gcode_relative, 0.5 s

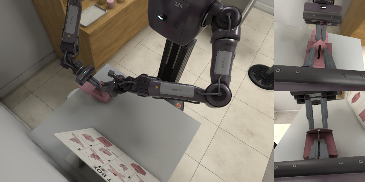R 484 -138 80, -19 89 -42, 98 20 -1, 2. L 477 -100 109, 16 -75 -65, -98 -21 0, 22. Base. Camera 801 341 938, -43 -31 -85, -65 76 6

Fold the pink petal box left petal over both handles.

T1 G91 G1 X0.5 Y-0.2 Z0.0 A0.0 B0.0 C0.0 S0.0
T2 G91 G1 X2.2 Y-5.2 Z-7.4 A-0.6 B-0.1 C0.0 S22.3
